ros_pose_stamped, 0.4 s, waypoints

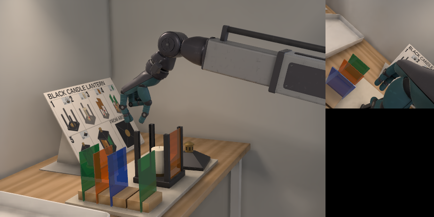R 767 135 1003, 0 0 -100, 97 23 0, 23, tips 15 29 122, 23 69 123, 6 66 122, -8 31 77, -18 31 69. Camera 39 1018 1256, 57 -80 -20, -81 -58 -2
pose: {position: {x: 0.7670, y: 0.1346, z: 1.0027}, orientation: {x: -0.620, y: -0.784, z: -0.001, w: 0.002}}
gripper: {position: 0.0233}
thumb: {thumb_x: 0.0150, thumb_y: 0.0293, thumb_z: 0.1219}
index: {index_x: 0.0235, index_y: 0.0688, index_z: 0.1226}
middle: {middle_x: 0.0065, middle_y: 0.0663, middle_z: 0.1225}
ring: {ring_x: -0.0084, ring_y: 0.0311, ring_z: 0.0772}
little: {little_x: -0.0182, little_y: 0.0314, little_z: 0.0688}

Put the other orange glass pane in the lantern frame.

pose: {position: {x: 0.8036, y: 0.2139, z: 0.9910}, orientation: {x: -0.640, y: -0.768, z: 0.001, w: 0.001}}
gripper: {position: 0.0214}
thumb: {thumb_x: 0.0150, thumb_y: 0.0291, thumb_z: 0.1219}
index: {index_x: 0.0235, index_y: 0.0661, index_z: 0.1226}
middle: {middle_x: 0.0064, middle_y: 0.0667, middle_z: 0.1226}
ring: {ring_x: -0.0084, ring_y: 0.0311, ring_z: 0.0773}
little: {little_x: -0.0181, little_y: 0.0320, little_z: 0.0701}
